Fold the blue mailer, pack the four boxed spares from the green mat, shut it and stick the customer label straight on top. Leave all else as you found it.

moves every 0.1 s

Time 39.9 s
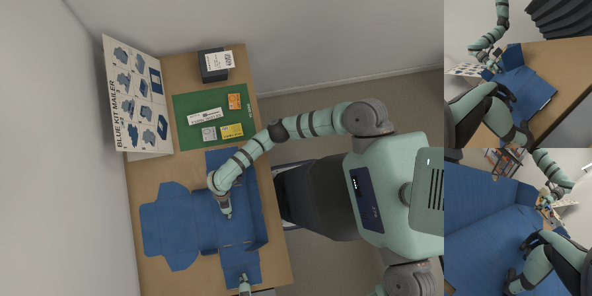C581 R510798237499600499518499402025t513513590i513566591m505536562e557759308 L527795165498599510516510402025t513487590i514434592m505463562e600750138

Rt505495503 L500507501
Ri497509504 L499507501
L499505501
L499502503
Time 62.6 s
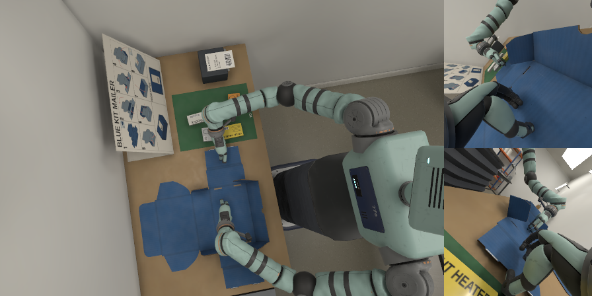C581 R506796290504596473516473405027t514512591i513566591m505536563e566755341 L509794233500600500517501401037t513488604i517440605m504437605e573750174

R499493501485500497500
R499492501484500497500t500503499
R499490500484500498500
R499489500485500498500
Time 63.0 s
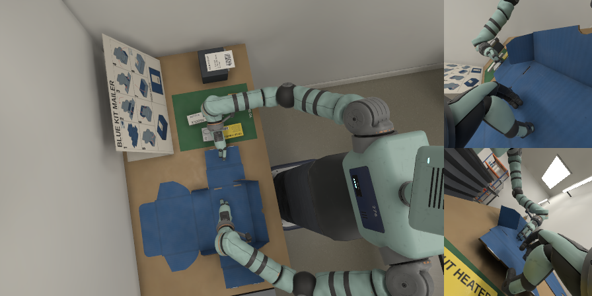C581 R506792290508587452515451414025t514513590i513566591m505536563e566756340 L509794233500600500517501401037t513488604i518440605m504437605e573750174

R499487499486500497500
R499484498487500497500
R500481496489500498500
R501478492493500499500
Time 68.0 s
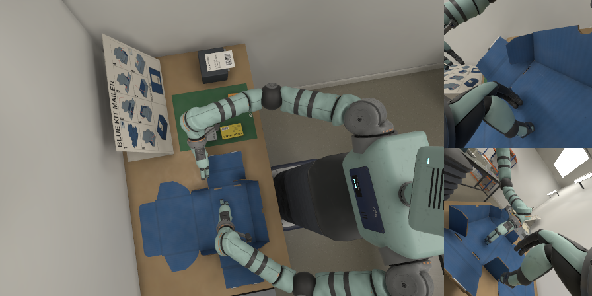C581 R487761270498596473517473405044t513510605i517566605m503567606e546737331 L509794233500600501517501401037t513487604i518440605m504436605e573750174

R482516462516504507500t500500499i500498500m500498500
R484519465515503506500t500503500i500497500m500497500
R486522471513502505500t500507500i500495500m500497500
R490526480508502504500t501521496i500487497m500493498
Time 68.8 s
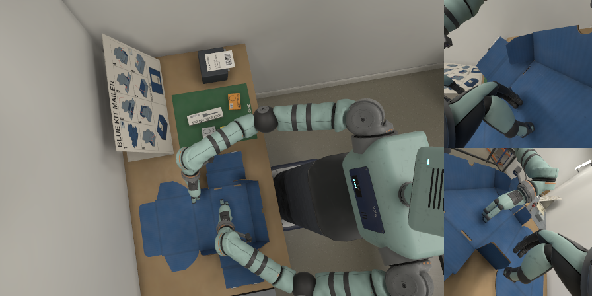C581 R479777253487599497513499401032t513517604i518562605m503562605e541736312 L509794233500600501517501401037t513487604i518439605m504436605e573750174

hold
R499505500501500500500t500503500i500497500m500497500
R499511500t500505500i500495500m500495500
R499513500t500505500i500495500m500495500
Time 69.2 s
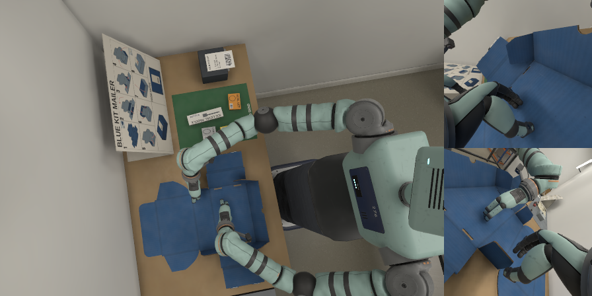C581 R479779253487599498513500401029t513519604i518560605m503560605e541737311 L509794233500600501517501401037t513487604i518439605m504436605e573750174

R499513501t500504500i500494500m500495500
R499508499t500504500i500494500m500495500
R500502497t500504500i500494500m500495500
Rt500504500i500494500m500495500
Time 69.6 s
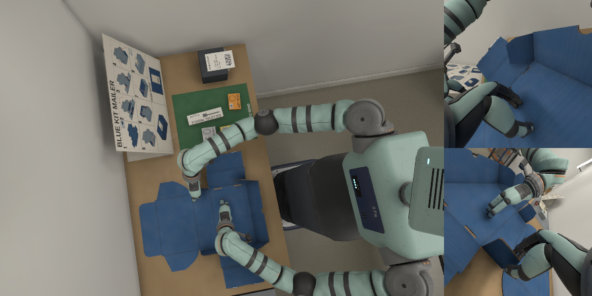C581 R479783253487599498513500401017t513524604i518553606m503554605e542738310 L509794233500600501517501401037t513487604i518439605m504436605e573750174

Rt500504500i500494500m500495500
Rt500504500i500494500m500495500
Rt500504500i500494500m500495500
Rt500504500i500494500m500495500
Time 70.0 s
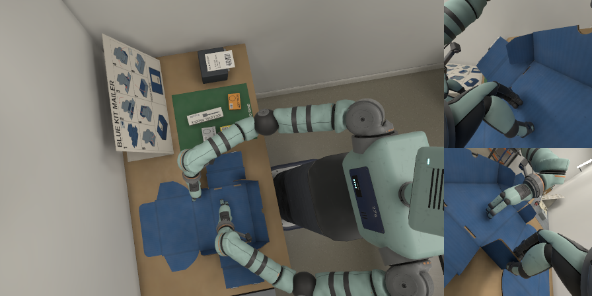C581 R479783252487599498513500401006t513528604i518546606m503548605e542738310 L509794233500600501517501401037t513487604i518439605m504436605e573750174

Rt499505500m500495500
R501498500t499505500m500495500
R503496500500500501500t500506498i500494498m500498499
R506494501t502518492i499487495m501496497
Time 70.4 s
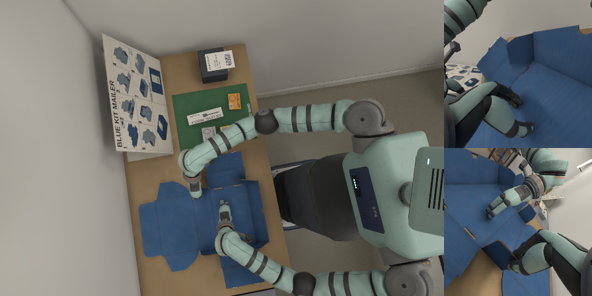C581 R480782252486599498513500401000t512530605i518542605m503543606e542739311 L509794233500600501517501401037t513487604i518439605m504436605e573750174

R509493502499500502500t504529485i498481490m501492494
R511492503499500506500t505530484i498479489
R514492503498500510500t505530484i500478488m500491495
R517493503497500514500e519521525
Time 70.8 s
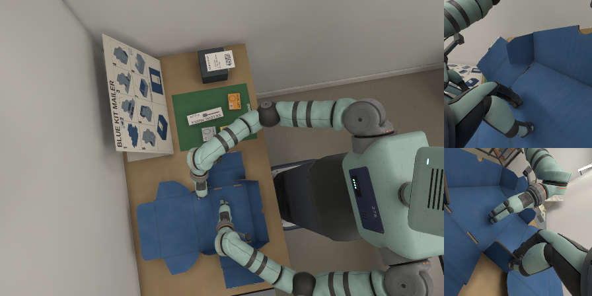C581 R484779253477597496513499401000t512532604i518541605m504542604e546743320 L509794233500600501517501401037t514487604i518439605m504436605e573750174

R518494503497499517500
R519496503497500519500m502492496
R520498503497500519500
R520500504497500518500
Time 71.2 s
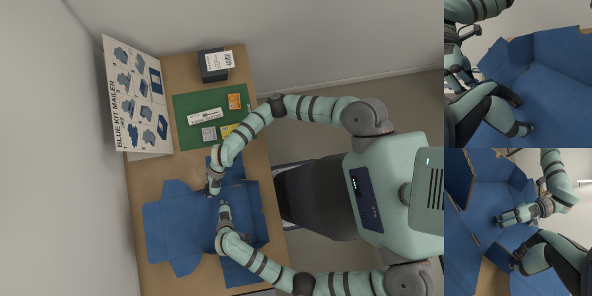C581 R491778254450586492514498401000t512532604i517541605m504542604e557753331 L509794233500600501517501401037t514487604i518439605m504436605e573750174

R519502504497500517500
R519503503498500511500
R519504503
R517506503
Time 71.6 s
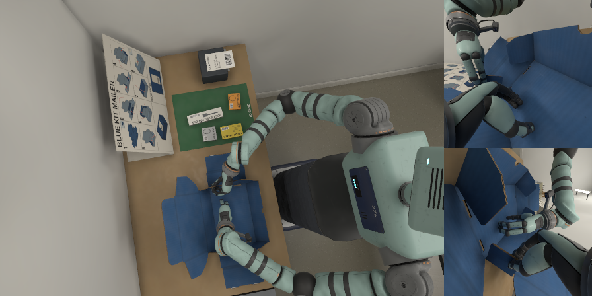C581 R499779256436576489514497401000t512532604i517541605m505542604e568760336 L509794233500600501517501401037t513487604i518439605m504436605e573750174

R515507502t506530483
R514508502e512507502
R512508502e511507502
R510508502e509505502
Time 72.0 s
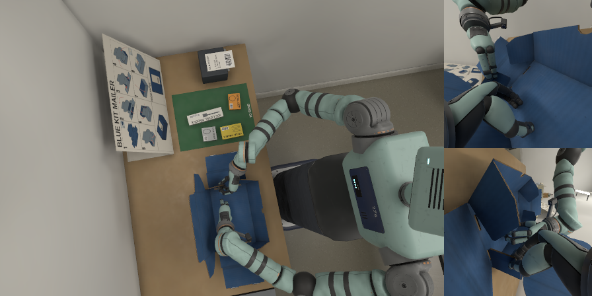C581 R505782257436576489514497401000t511532604i517541605m505543604e573763338 L509794233500600501517501401037t513487604i518439605m504436605e573750174

R507507502e507504502 L502510498
R504504501 L504499495
Rt508530483 L507485491
L511467488
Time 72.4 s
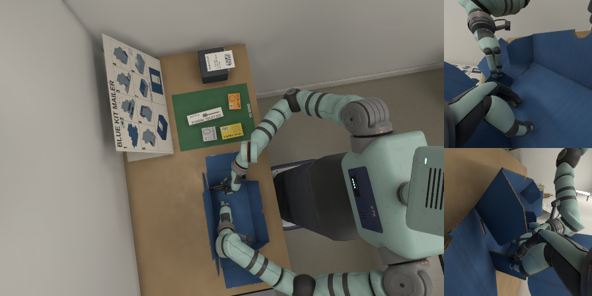C581 R506783257436576489514497401000t511532604i517541605m505543604e575764339 L510792231500600501517501401038t513486605i517435606m504435605e574750171

L516457484t500501500
L522457478
L527461474
L529467473500500501500
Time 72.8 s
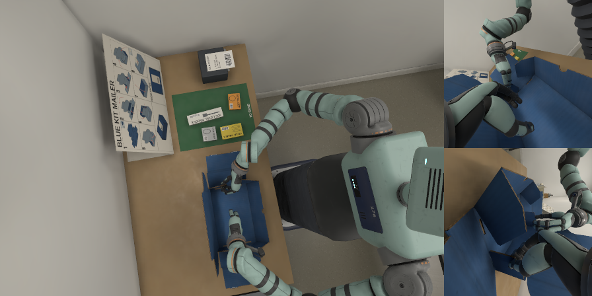C581 R507783257436576489514497401000t512532604i518541605m505543604e575764339 L519774222499600501517502401039t513487605i517435606m504435605e578746156

L530474473499500503500
L530485475498499508500
Rt509530483 L529495477498499513500e536511475
L528501478497499516500e541517479
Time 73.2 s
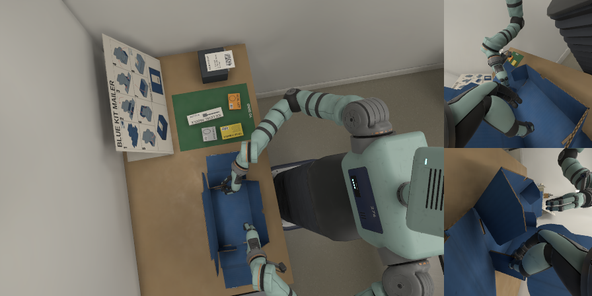C581 R507783257436576489514497401000t512532604i518541605m505543604e575764339 L531768211486599499518502402039t513487605i517435606m504435605e590747142

L527505479497499518500
L527506480497499518500
L525504481496499516500
L515502489497499510500
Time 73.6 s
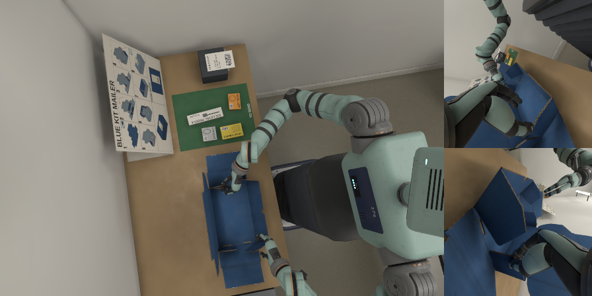C581 R507783257436576489514497401000t512532604i518541605m505543604e575764339 L542770202460591494520502402039t513487605i517435606m504435605e611753135

L505501497
hold
hold
hold
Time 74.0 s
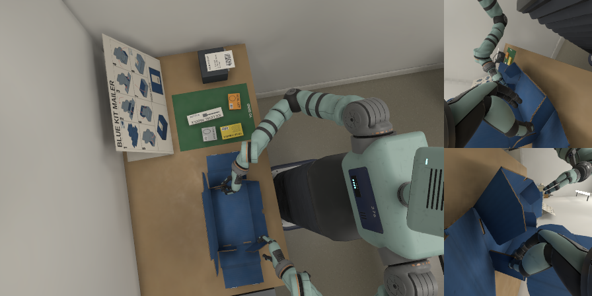C581 R507783257436576489514497401000t512532604i518541605m505543604e575764339 L543770201457590492520501402039t513487605i517435606m504435605e614754135

hold
L502498500
Rt510531482
hold
hold
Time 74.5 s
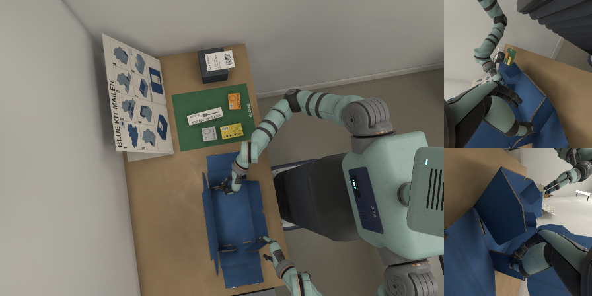C581 R507783257436576489514497401000t513532604i518541605m505543604e575764339 L543770201457590492520501402039t513487605i517435606m504435605e614754134

L498505498500501500500t500494500i500506500m500505500
L495511496500502501500
L494513497i500506500m500505500
L495513499500500500500t500495500i500506500m500505500
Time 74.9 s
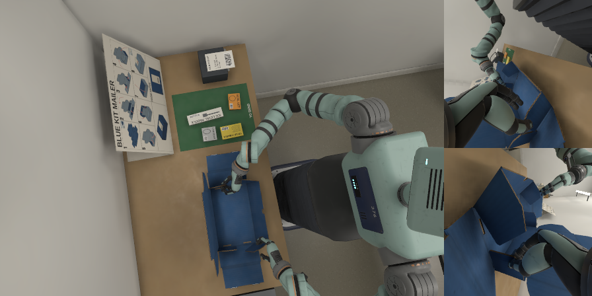C581 R507783257436576489514497401000t513532604i518541605m505543604e575764339 L541774200457590493518502402029t513482605i517440606m504440605e615755135

L495512500t500495500i500506500m500505500
L494511500t500495500i500506500m500505500e501508508
L496506502t500495500i500507500m500505500
L499501504t500495500i500507500m500505500
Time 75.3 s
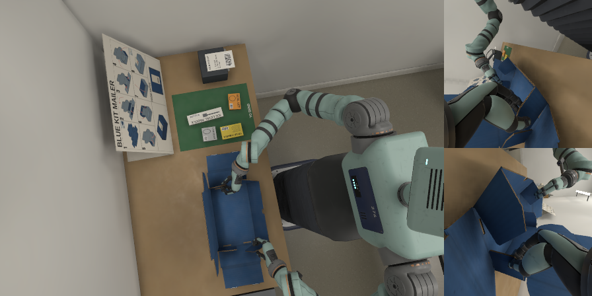C581 R507783257436576489514497401000t513532604i518541605m505543604e575764339 L539779199457590493518502402018t513477605i517447606m504445605e616758138

L500498505t500495500i500507500m500506500
L499498505t500495500i500507500m500506500
Rt510531482m499493497 L499498505t500494500i500506500m500506500
L500498505t500494500m500506500
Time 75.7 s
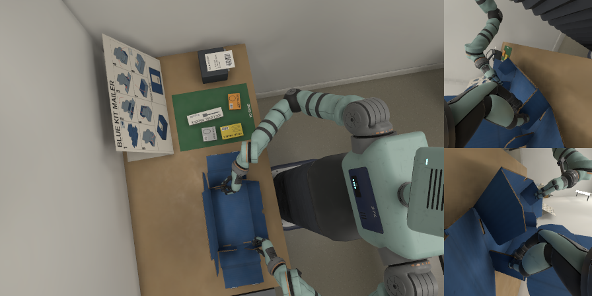C581 R507783257436576489514497401000t513532604i518541605m505543604e575764339 L538779202457590493518501402004t513471605i517456606m504453606e614759139

Lt500497499
R500502501500500500500m500494498 L499499501t501488495i499510496m500503497
R500503501500500504500 L494501499501500497500t503477489i498517492m500506495
R501503501499500509500 L487502498501500493500t504470483i498522488m500508494
